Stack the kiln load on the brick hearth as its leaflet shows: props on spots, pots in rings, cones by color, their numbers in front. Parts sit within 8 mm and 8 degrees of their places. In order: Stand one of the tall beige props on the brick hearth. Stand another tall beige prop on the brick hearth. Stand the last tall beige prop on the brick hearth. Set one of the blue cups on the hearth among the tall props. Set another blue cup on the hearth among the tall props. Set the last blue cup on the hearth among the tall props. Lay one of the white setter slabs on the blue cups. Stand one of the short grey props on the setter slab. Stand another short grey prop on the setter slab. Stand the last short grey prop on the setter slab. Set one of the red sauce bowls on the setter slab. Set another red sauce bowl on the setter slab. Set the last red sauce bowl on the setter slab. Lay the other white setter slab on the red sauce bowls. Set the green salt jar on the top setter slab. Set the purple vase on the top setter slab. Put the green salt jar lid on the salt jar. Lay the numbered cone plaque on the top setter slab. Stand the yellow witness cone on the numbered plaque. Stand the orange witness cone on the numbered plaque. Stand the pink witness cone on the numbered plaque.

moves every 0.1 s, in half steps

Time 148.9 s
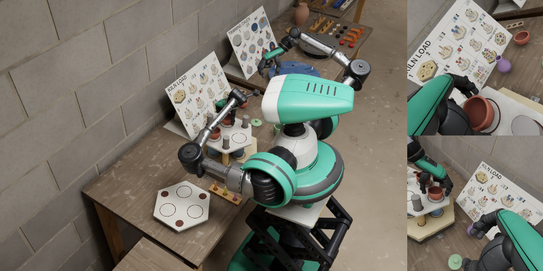C544 R575761630497594466400500509042t515518625i523575626m506575625r490540566l479539559e661735593 L523787584500600500542500409072t515498624i524411626m506411625r490459560l478459554e485761493

R498504504t500497500i500503500m500503500 L500494498r500500504
R485528517504496500500t500492500i500509500m500508500 L500478500r500500504l500500502
R471556535508490501500t500486500i500514500m500513500 L500460498
R458582550514478503500t500483500i500517500m500516500 L493442491r500500502
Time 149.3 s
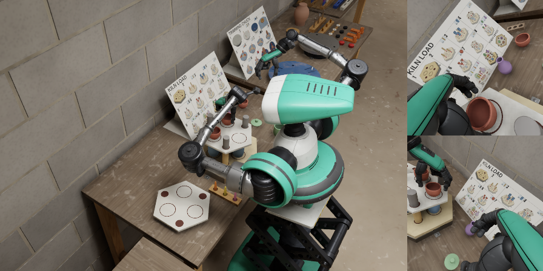C544 R573765632498595468400500507051t515514625i523580626m506580625r490540566l479539559e658738596 L523784583500600500542500409072t515497624i524410625m506410625r490460564l478460557e485759494

R453596560520470504500t500485499i500514499m500514500 L484432475500500498500r500500502l500500502
R449602560522466504500 L469442446502500496500
R447602561524466504500t500496500 L455460417502500496500
R447602561526466504500 L443478396501500494500l501501501e455512399
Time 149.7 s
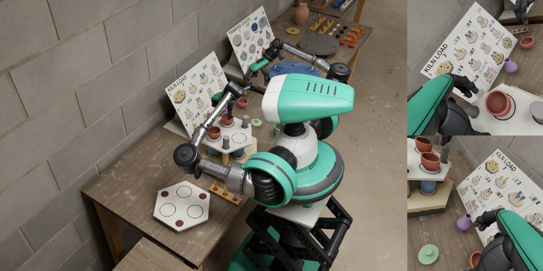C544 R562788647501598482402498482084t515497624i523597625m506596625r490540566l479539559e645750608 L517771573502600501542500409072t515497624i524410625m506410625r490460566l478460559e480756485

R449602560526466504500 L438488387503500492500e458520379
R451602560522468504500 L436492385503500490500e469524368
R455598556518474504500 L436494385501500490500
R469582539512486503500 L438492385501500490500
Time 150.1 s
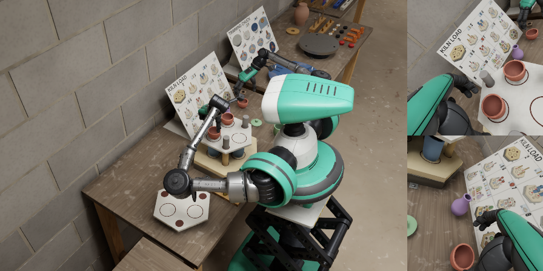C544 R551809660500600497408499460085t515497625i523597625m506596625r490540566l479539559e628763614 L504769550509600505542501409072t515497624i524410625m506410625r490460566l479461560e473761458

R486564519508494499500 L438494383501500490500
R497532508 L438492383503500490500
L438492383503500490500
L438492383501500490500
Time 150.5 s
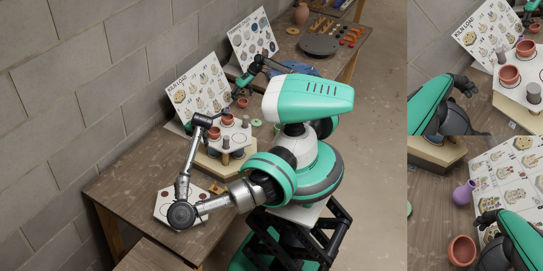C544 R549818663501600500409501458085t515497625i523597625m506596625r490540566l479539559e623767614 L491767526516598508542501409072t515497624i524410625m506410625r490460566l479461560e478763427

L438492385501500490500
R500500500 L438492385501500490500
L438492385503502490500
L438490385503502490500e619390406
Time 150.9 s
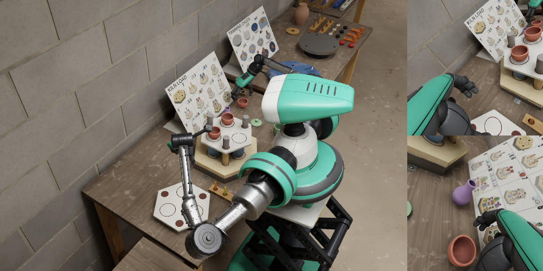C544 R549818663501600500409501458085t515497625i523597625m506596625r490540566l479539559e623767614 L478766501522597510542500409072t515497624i524410625m506410625r490460566l479461560e498748397

L436490387503500490500e599420441
L436490387505498490500e577456463
L436492387503500490500
L436490385501500492500
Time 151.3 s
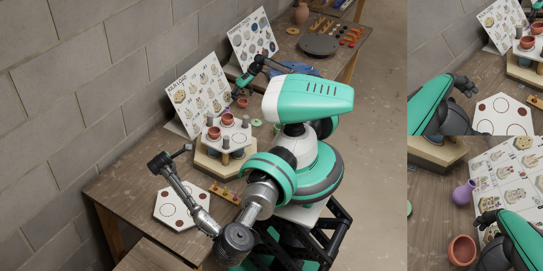C544 R549818663501600500409501458085t515497625i523597625m506596625r490540566l479539559e623767614 L465763477529595514543500410072t515497624i524410625m506410625r490460566l479461560e515736388

L441492391501500494500
L452494412
L467496437
L483498467
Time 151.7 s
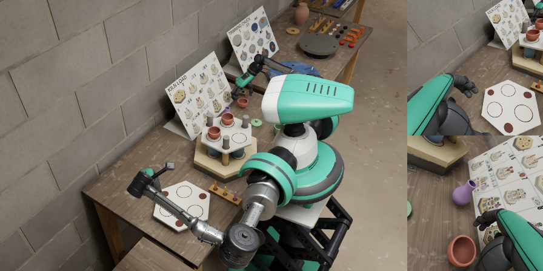C544 R549818663501600500409501458085t515497625i523597625m506596625r490540566l479539559e623767614 L455762460531594516543501410072t515497624i524410625m506410625r490460566l479461560e518735387

L495500490
L500500500
hold
R502502500t500502500i500495500m500497500
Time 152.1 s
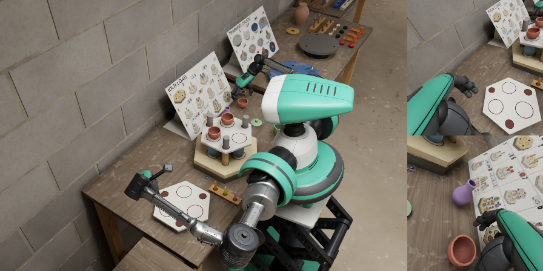C544 R549818663501600500409501458085t515497625i523597625m506596625r490540566l479539559e623767614 L454762457531594515543500410072t515497624i524410625m506410625r490460566l479461560e518736387

R504512498t500504500i500494500m500495500
R504524498i500494500m500495500
R504530498t500503499i500494500m500495500
R502530500t500503499i500494500m500495500
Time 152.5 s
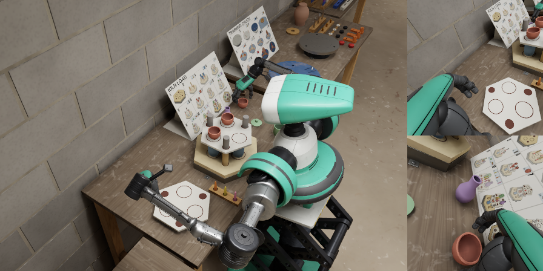C544 R550823663501600500409501458073t515502624i523589625m506590625r490540566l479539559e624768614 L454762457531594514543500410072t515497624i524410625m506410625r490460566l479461560e518736387

R502528500t500504500i500494500m500495500
R500524500t500506500i500494500m500495500
R502514500t500507500i500494500m500495500
Rt500505500i500495500m500495500
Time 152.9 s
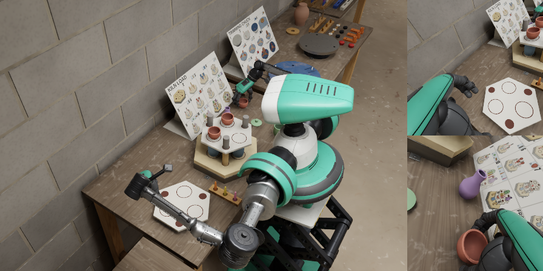C544 R550827663501600500409501458060t515508624i523581625m506584625r490540566l479539559e623770613 L454762457531594514543500410072t515497624i524410625m506410625r490460566l479461560e518736387

Rt500505500i500495500m500495500
Rt500505500i500495500m500495500
Rt500505500m500495500
Rt500499500i500501500m500495500
Rt500501500i501500500m501500500
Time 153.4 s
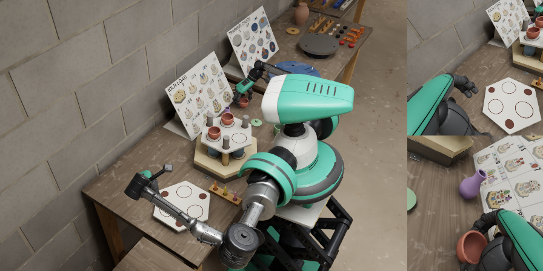C544 R550827663501600500409501458052t515511624i523578625m506579625r490540566l479539559e623770613 L454762457531594514543500410072t515497624i524410625m506410625r490460566l479461560e518736387

Rt500507500i500497500m500498499r500500499
Rt501514499i500494500m500496499r500500497l501500498
Rt501516498i499493499m500493498
Ri499493499r500500497l501501497
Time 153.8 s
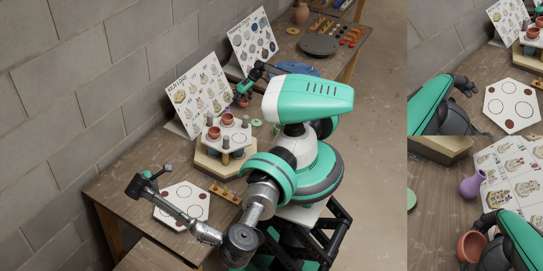C544 R550827663501600500409501458050t515513624i524578625m506579625r490540564l479539558e623770613 L454762457531594514543500410072t515497624i524410625m506410625r490460566l479461560e518736387

Rt501515498i499491499m500491498r500500497l501500497
R500496498
R498478496r500500497l500500498
R497458490i499492499m500492499r500501497l500500498
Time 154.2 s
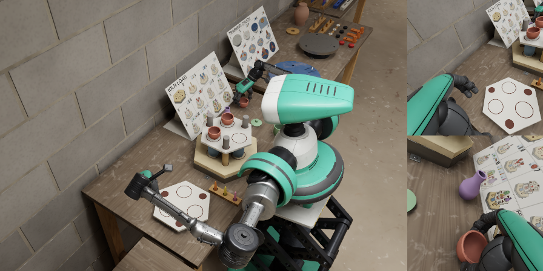C544 R550827662501600500409501458050t515513624i524577625m506578625r490540561l479539555e624769613 L454762457531594514543500410072t515497624i524410625m506410625r490460566l479461560e518736387

R495444466
R491440441r500501497l500501498
R487438415
R482444399
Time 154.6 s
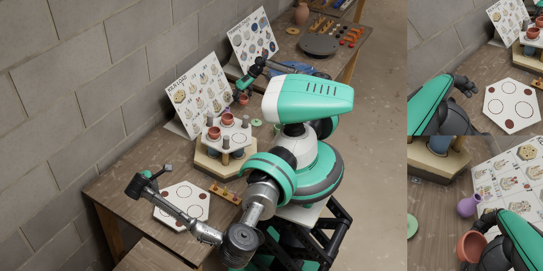C544 R548814651501600501409501458050t515513624i524577625m506578626r490541558l478540553e633763612 L454762457531594514543500410072t515497624i524410625m506410625r490460566l479461560e518736387

R481464387r500501499l500501499
R481486387
R484500407
R490506433r500501499l500501499
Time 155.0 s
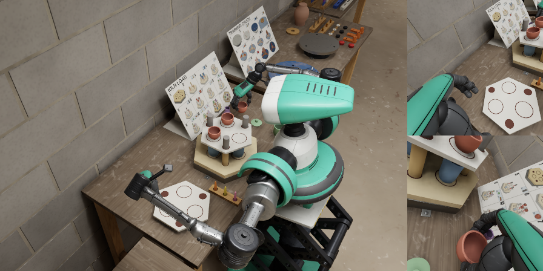C544 R544809629501600501409501458050t515513624i524577625m506578626r490542557l478541552e641756610 L454762457531594514543500410072t515497624i524410625m506410625r490460566l479461560e518736387

R495506464498500502500
hold
hold
hold
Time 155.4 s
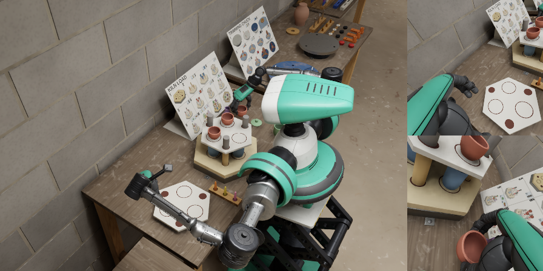C544 R543810624500600501409500458050t515513624i524577625m506578626r490543556l478542551e642755609 L454762457531594514543500410072t515497624i524410625m506410625r490460566l479461560e518736387

hold
R500496500 L500498498
R500488500e500492500 L500490498e498494500
R500476500e502482498 L502476500e498484498
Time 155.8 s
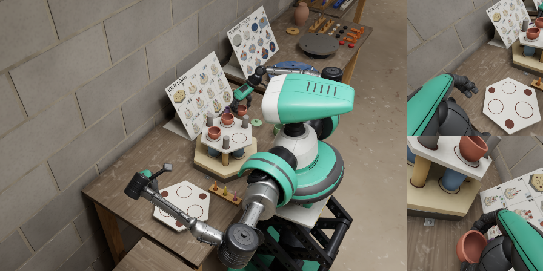C544 R543809625500600500409500458050t515513624i524577625m506578626r490543556l478542551e642755609 L454760457531594514543500410072t515497624i524410625m506410625r490460566l479461560e518735387

R500462500e502474496 L504464500e500472496
R502454498e502470496 L504454498e498468496
R502450500e502472496 L502450498e496468496
R500452500500500502500e502474496 L500452500e496468496
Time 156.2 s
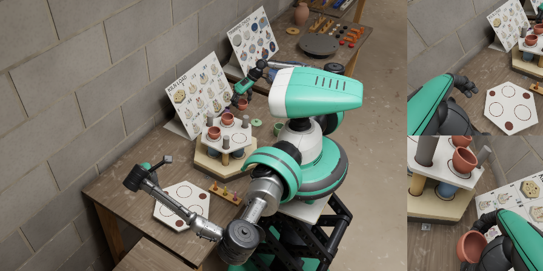C544 R543798624500600500409500458050t515513624i524577625m506578626r490543556l478542551e642749608 L454750456531594515543500410072t515497624i524410625m506410625r490460566l479461560e517729386

R500458500e502472496 L498458500e496466496
R500460500e500472496 L500460500e498464496
R500458500e498472496 L500460500e498462496
R500458500e498470496 L500458500502500502500e500460498
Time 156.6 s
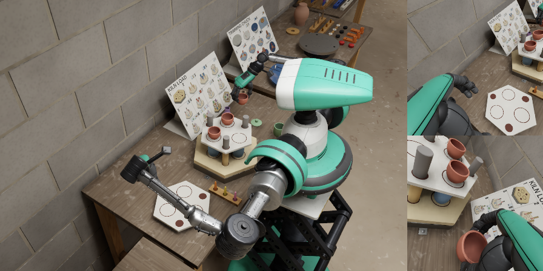C544 R543789624499600500409499458050t515513624i524577625m506578626r490543556l478542551e642743607 L454741457531594515543500410072t515497624i524410625m506410625r490460566l479461560e516722386

R500462500e498472496 L500462500e498464498
R500462500e498474496 L500462500500500500500e496466498
R500460500e498472494 L498460500e496462500
R500458500e496470494 L498460500e496460500
